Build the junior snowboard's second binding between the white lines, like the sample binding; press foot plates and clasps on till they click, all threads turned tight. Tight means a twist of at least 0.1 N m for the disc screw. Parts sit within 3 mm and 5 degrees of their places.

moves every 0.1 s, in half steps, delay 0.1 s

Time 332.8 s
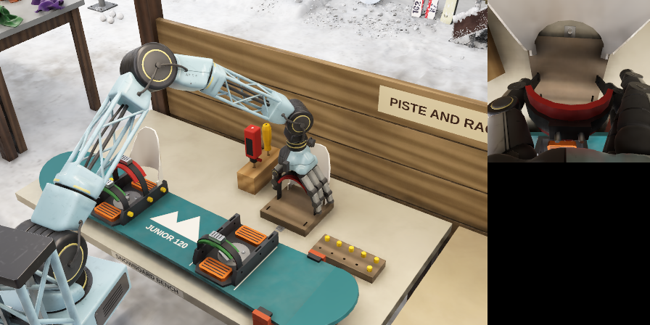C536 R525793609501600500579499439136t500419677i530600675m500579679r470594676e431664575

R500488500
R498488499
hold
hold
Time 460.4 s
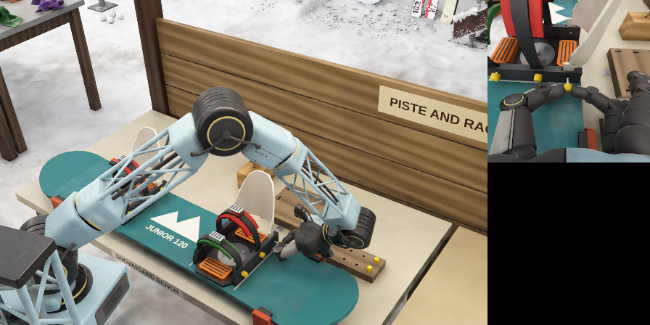C536 R510791550436560547560501580007t500483658i530609668m500513661r470615665e479663508

R496502502
R496502502
R495500504
hold
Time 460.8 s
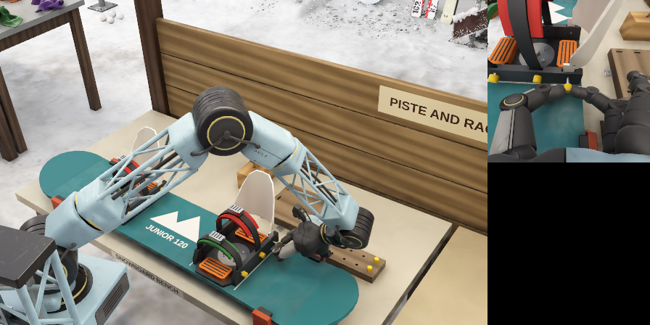C536 R509792551436560547560501580007t500483658i530609668m500513661r470615665e479663508

R499498502
hold
hold
R496500502
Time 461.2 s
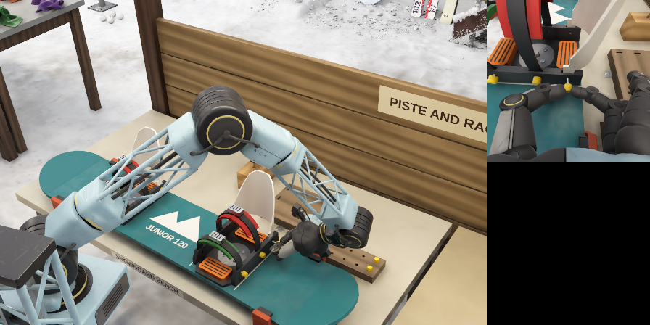C536 R508792551436560547560501580007t500483658i530609668m500513661r470615665e478663508

R494500505
R488500509
R487500510
R488500509
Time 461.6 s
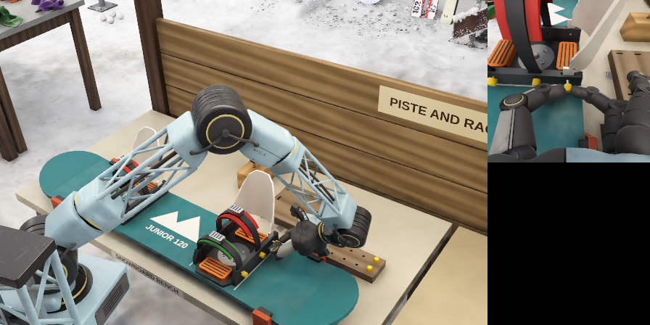C536 R508792552436560547560501580007t500483658i530609668m500513661r470615665e478662508

R494498505
hold
R499500502
hold
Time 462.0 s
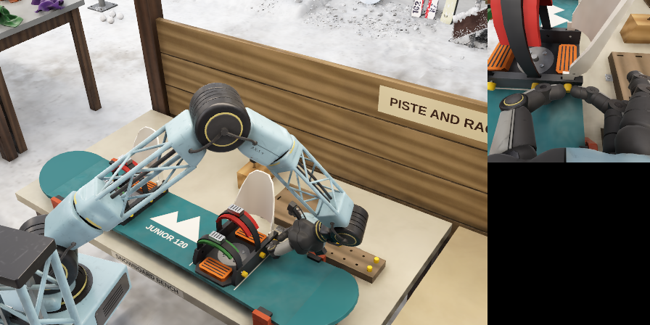C536 R506792553436560547560501580007t500483658i530609668m500513661r470615665e477661509

hold
Rm500497499
Rt500501500m500499500
Rt500499500m500501500
hold
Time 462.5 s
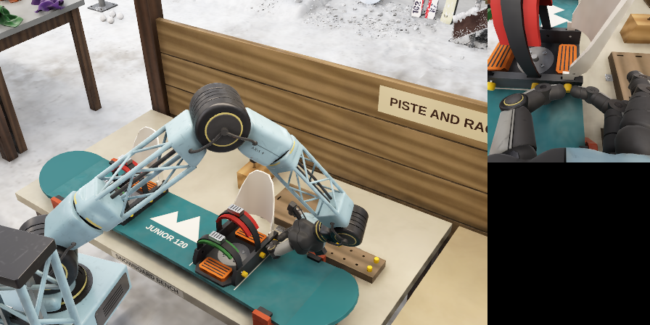C536 R506792553436560547560501580007t500482658i530609668m500513661r470615665e477661509

Rt500498500m500502500
Rm500502500
Rt500496500m500504500
Rt500496500i500503498m500505500r500502499
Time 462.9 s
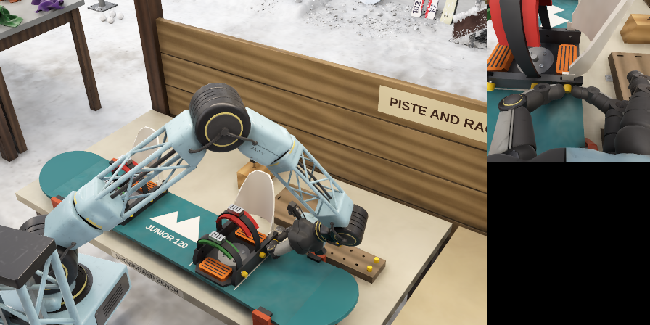C536 R506792553436560547560501580010t500481658i530609668m500515661r470615665e477661509

Rt500498500i500509494r500505496
Ri500512492r500507494
Ri500511492r500507494
R501496498i500508494r500505496
